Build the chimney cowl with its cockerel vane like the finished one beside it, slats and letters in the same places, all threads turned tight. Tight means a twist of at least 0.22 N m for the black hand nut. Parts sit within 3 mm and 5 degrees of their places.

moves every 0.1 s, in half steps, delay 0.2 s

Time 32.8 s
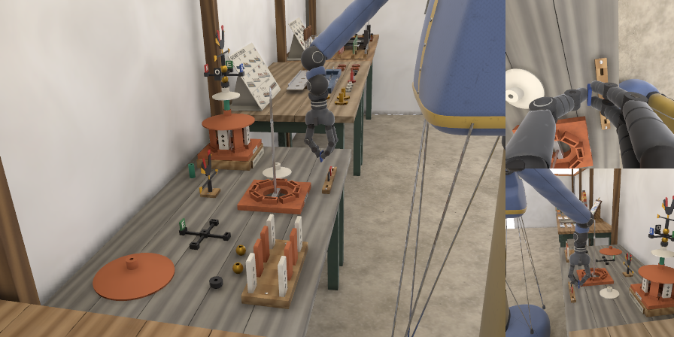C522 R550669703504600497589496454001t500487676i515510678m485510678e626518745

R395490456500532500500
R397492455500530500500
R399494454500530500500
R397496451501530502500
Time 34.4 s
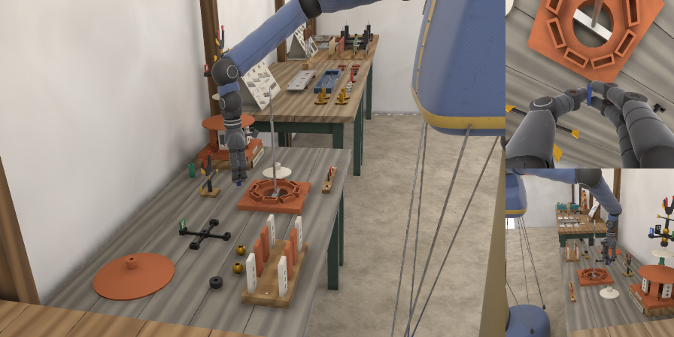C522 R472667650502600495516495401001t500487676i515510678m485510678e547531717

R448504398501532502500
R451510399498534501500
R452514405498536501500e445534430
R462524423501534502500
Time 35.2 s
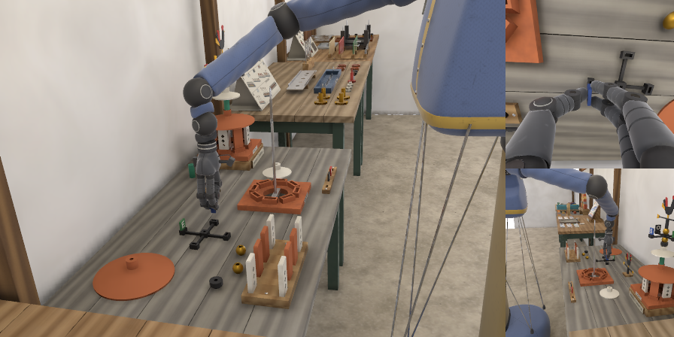C522 R453675615500600496471496404001t500487676i515510678m485510678e523544690

hold
hold
hold
R503500496498502501500
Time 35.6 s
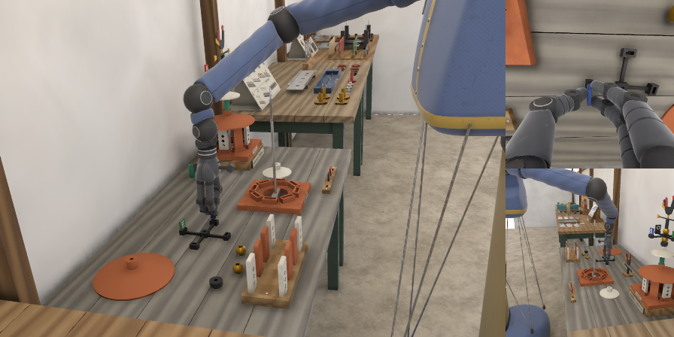C522 R453678614499600496469496405001t500487676i515510678m485510678e523547688

R505502497
R505506497
R503506496
R501508497500502500500
R501506497
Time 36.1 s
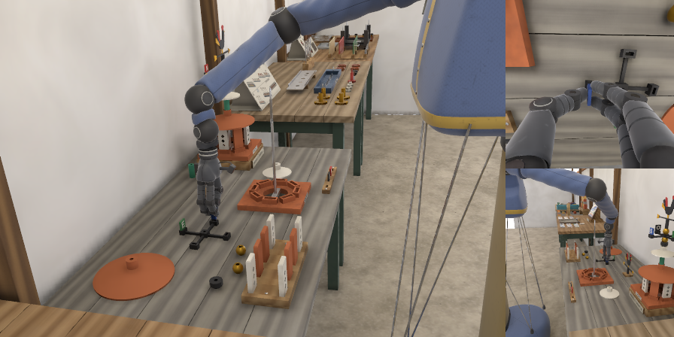C522 R454679614498600495469495405001t500487676i515510678m485510678e523548689

R502506499
R502506499
R502506499
R501504497
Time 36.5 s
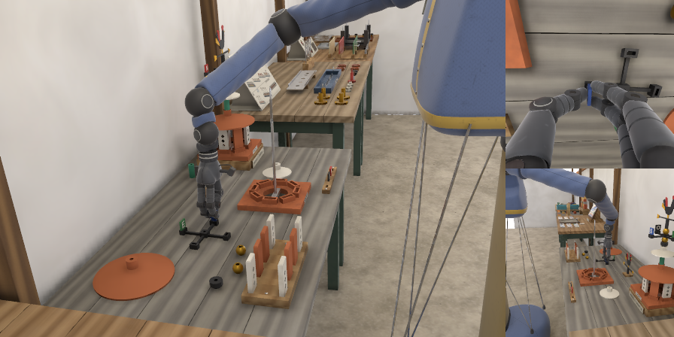C522 R454681614499600495468495406001t500487676i515510678m485510678e523549688

R501502497
hold
hold
R502498499t500506497i500494498m500495498
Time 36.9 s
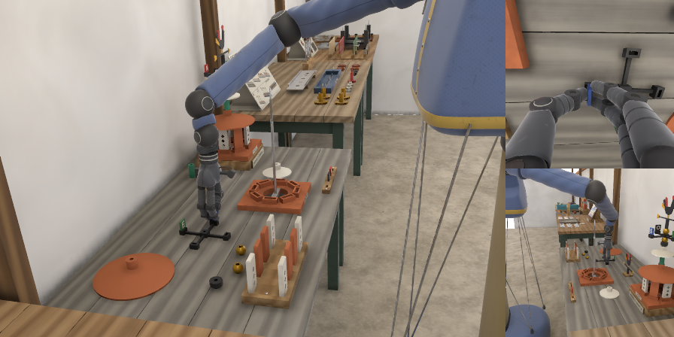C522 R454683614499600495468495405001t500487676i515510678m485510678e523550688

R502500499t500502499i500498499m500498499
R502498499t500499500i500501500m500501500
R502494499t500498500i500502500m500502500
R502482499t500497500i500503500m500503500
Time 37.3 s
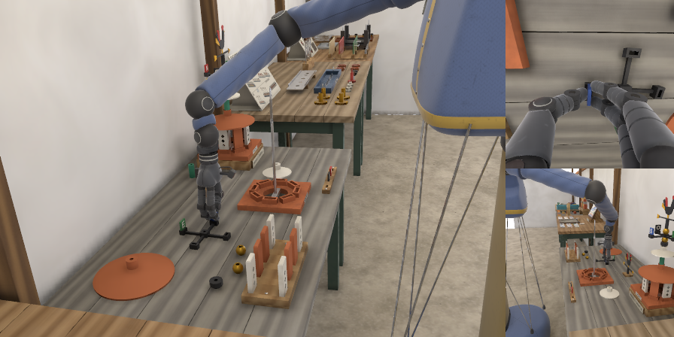C522 R454683614498600495468495406002t500486676i515511678m485511678e523550688

R501466497500498500500t500496500i500504500m500504500
R503448496500494500500t500492500i500510500m500510500e496470509
R505438493500490500500e494462510
R511446487500478500500
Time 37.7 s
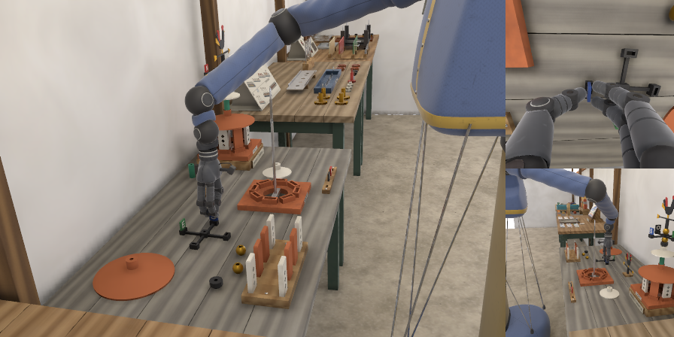C522 R454678614498600495469494405010t500482676i515514678m485514678e524549689

R518458479499468498500
R528468472501462497500
R531468465502460499500
R539468459500460500500
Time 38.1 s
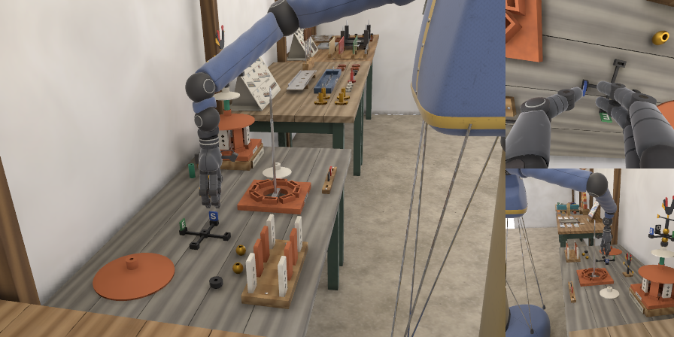C522 R456668611499600494486494401024t500476676i515522678m485522678e523541691

R542468455500462500500
R545470453499462498500
R548472450499460498500e484480486
R550474449502460499500
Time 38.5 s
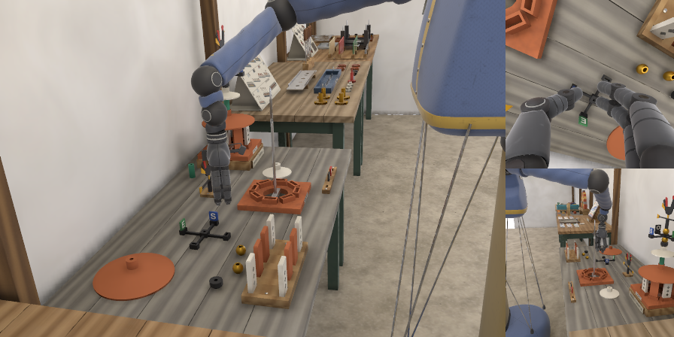C522 R465662603500600495515495401024t500476676i515522678m485522678e521537690

R549472447502460499500
R551474446499462498500
R552476448499462498500
R550478449500460500500
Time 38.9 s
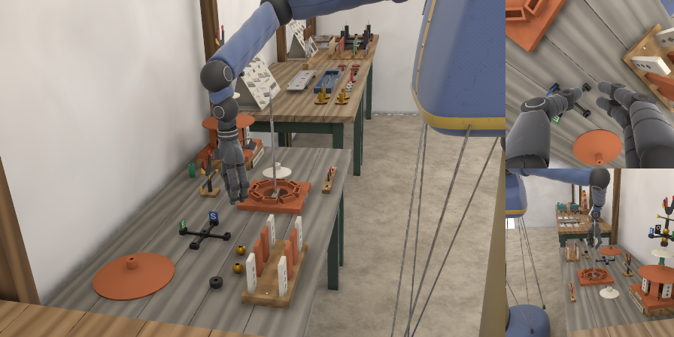C522 R475657593502600496543495410024t500476676i515522678m485522678e517533687

R549478447500460500500
R549482447500460500500
R548484450501460497500e476486467
R545488453501462497500
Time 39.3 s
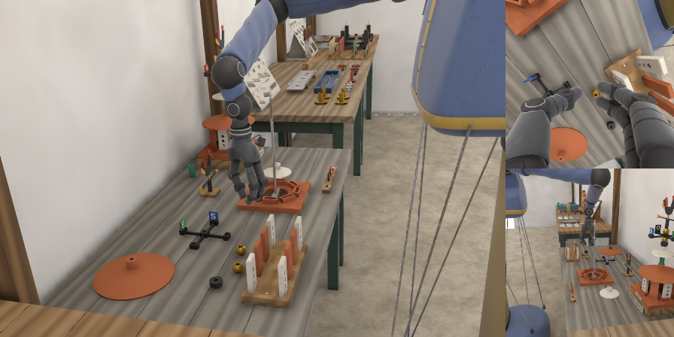C522 R485653582503600496567495426024t500476676i515522678m485522678e513531682

R543490452500462500500e473474462
R538496460500462500500e470458461
R533496464500460500500e475470461
R526504473500462500500e485494472
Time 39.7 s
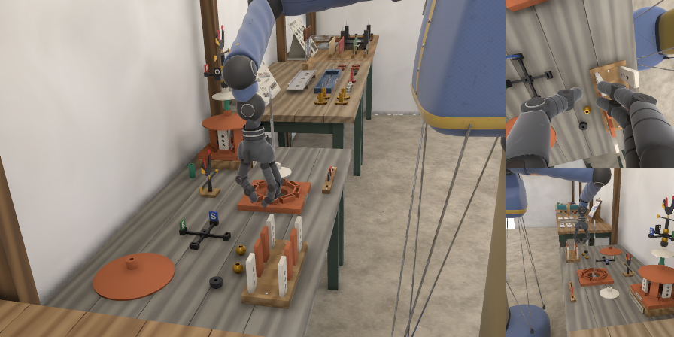C522 R495651572504600497585496448024t500476676i515522678m485522678e508528674

R521510480499466498500e492502484
R512520489499478498500
R506524494500488500500
R503518496
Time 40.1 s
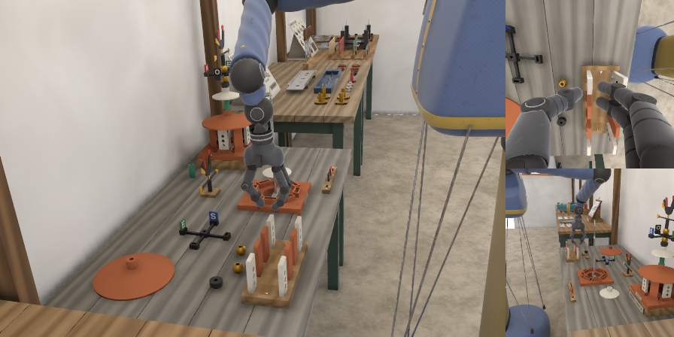C522 R499653568505600498596495472024t500476676i515522678m485522678e504524667

hold
hold
R502496499
R502498499
R502508499
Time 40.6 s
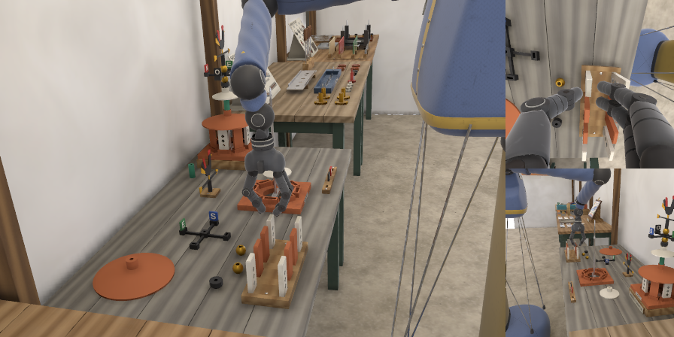C522 R500656567505600499597495475024t500476676i515522678m485522678e503526665

R502520499
R502534499
R500544500
R502540499
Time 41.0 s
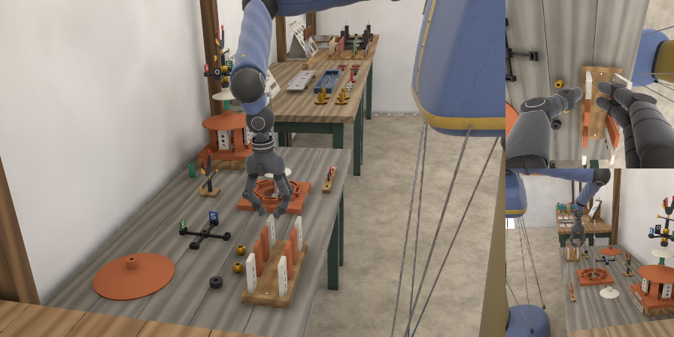C522 R500659568505600499597495474024t500476676i515522678m485522678e503527666

R502526499
R504512498
hold
R501498497
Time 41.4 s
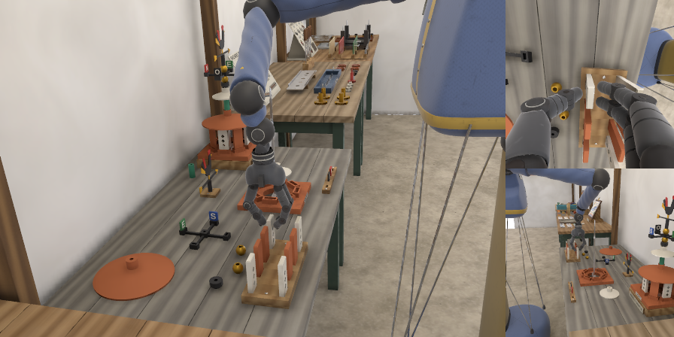C522 R500667568505600499597495474024t500476676i515522678m485522678e504533665

hold
Rt500504500i500496500m500496500
hold
Rt500504500i500495500m500496500
Rt500504500i500495500m500495500
Rt500504500i500495500
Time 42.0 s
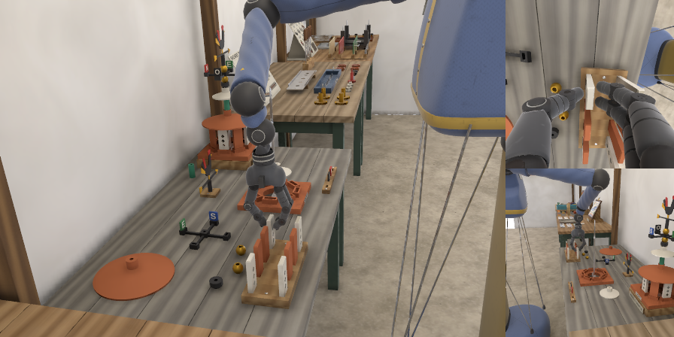C522 R500667568505600498597495474017t500479676i515519678m485519678e504534665

Rt500504500i500495500m500495500
Rt500504500i500495500m500495500
Rt500502499i500498499m500498499
Rt500510496i500493497m500493497
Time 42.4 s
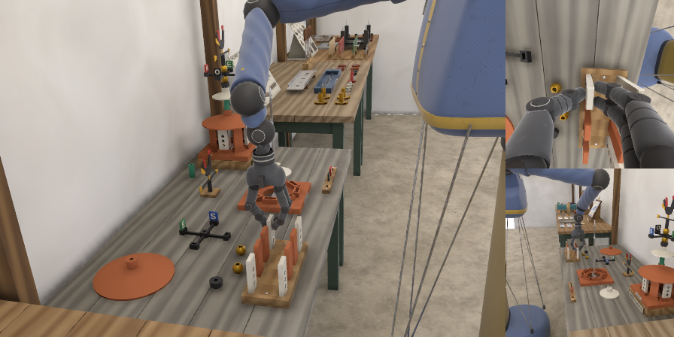C522 R500667568505600498597495474010t500483677i515515678m485515678e504534665

Rt500517492i500488494m500488494
Rt500519491i500486494m500487494
Ri500486494m500486494
hold
hold
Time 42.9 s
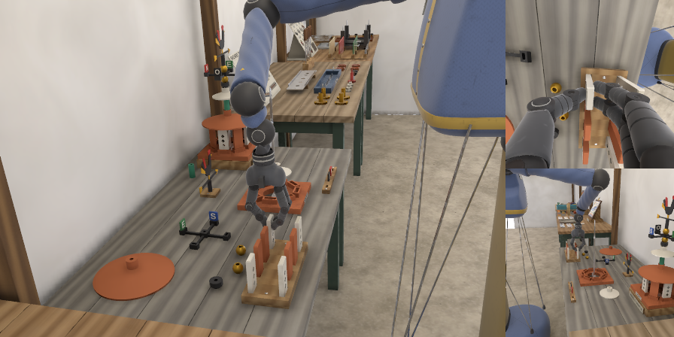C522 R500667568505600498597495474006t500485676i515513678m485514677e504534665

R501482497
R502466499
R501446502500504500500e500464513
R505436509500510500500e504456525
R512442527500520500500
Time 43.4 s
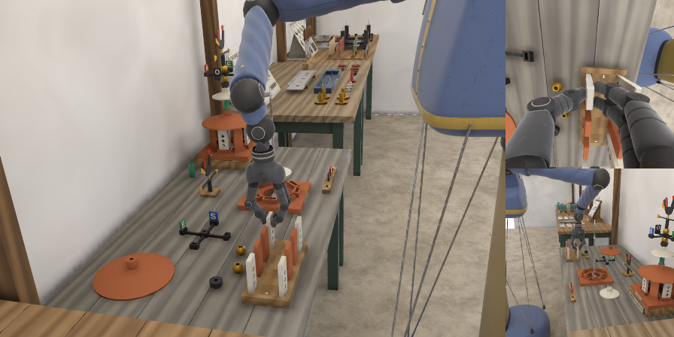C522 R500664568504600498597495474006t500485676i515513678m485514677e504532665

R522460550500530500500
R528472571500536500500
R535480588501538497500
R539484599501538497500e569488600
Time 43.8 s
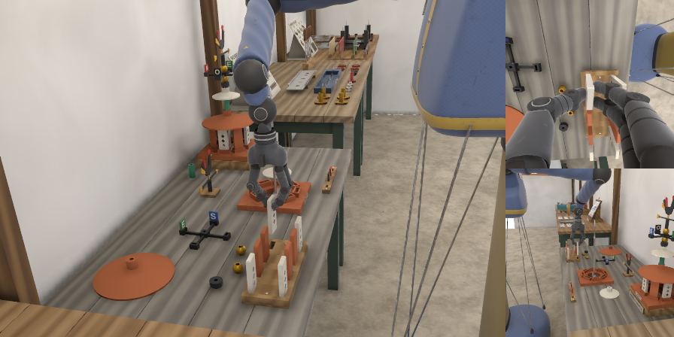C522 R502653574504600498592496461006t500485676i515513678m485514677e507525674

R541486603500538500500e579488603
R541488603500536500500e587486605
R540490606501534497500e595492602
R537490605501532497500e599488597
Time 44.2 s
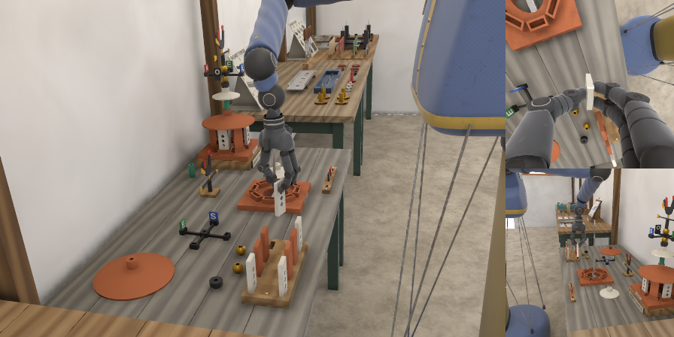C522 R509650594503600496578495438006t500485676i515513678m485514677e521522694

R536492606502532499500e607490595
R533494605500534500500e612486588
R533494605500534500500
R529494607502534499500
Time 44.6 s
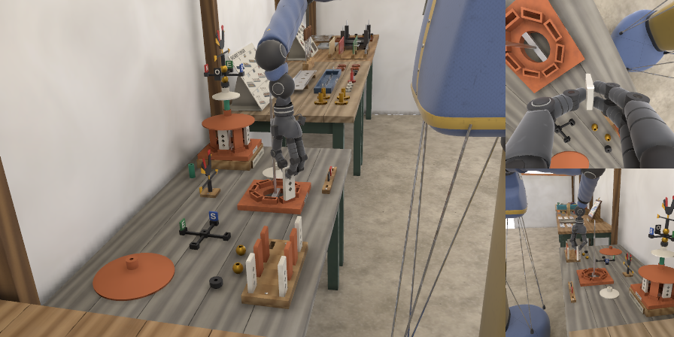C522 R517648617503600495560494420006t500485676i515513678m485514677e542520715

R523494608502532499500
R515494610502534499500e618488560
R508496609502534499500e608484549
R500496611500536500500e606486541
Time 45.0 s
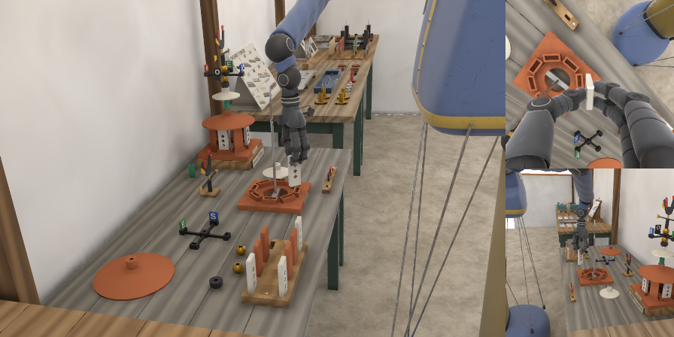C522 R523648640502600494539494408006t500485676i515513678m485514677e566517731

R494498608500538500500e594492532
R482498598502540499500e569494523
R472502583502540499500e543498513
R460508557502538499500e514500506
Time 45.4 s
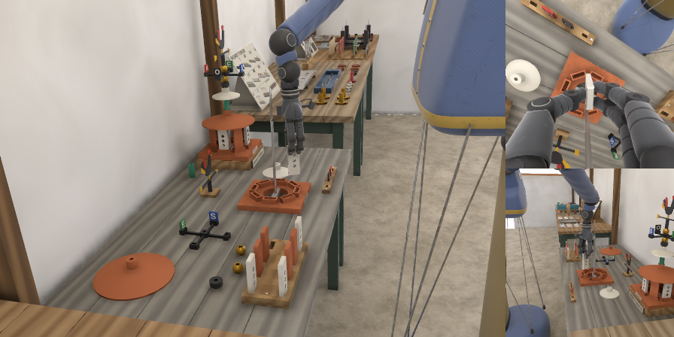C522 R523648663501600493513493401006t500485676i515513678m485514677e588515740

R457514534501538502500e495504498
R459522508503534501500
R470528495503526501500
R482530491501514502500
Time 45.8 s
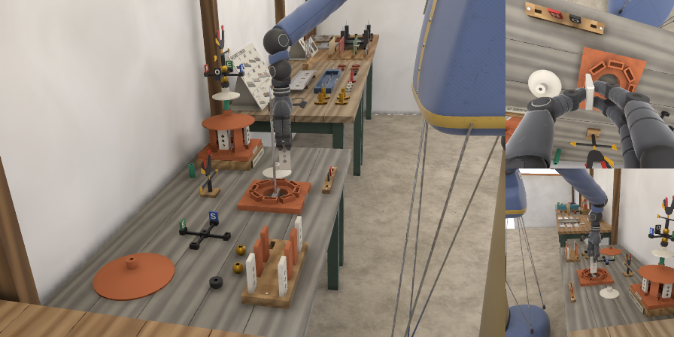C522 R515650677500600493485493401006t500485676i515513678m485514677e591515741

R495528496
R501516497501502502500
hold
R503496496500500500500
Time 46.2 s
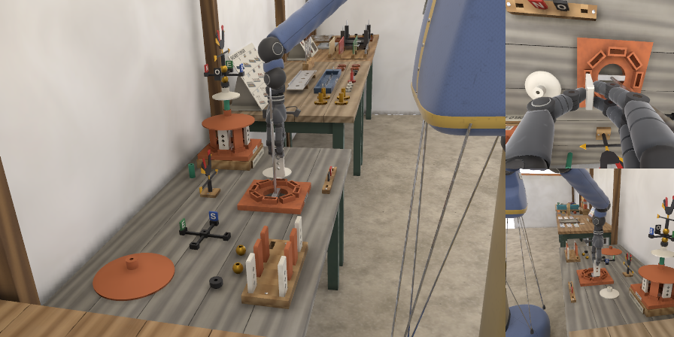C522 R510656677499600494473493404006t500485676i515513678m485514677e587518739

hold
hold
hold
R503502496
R503506496
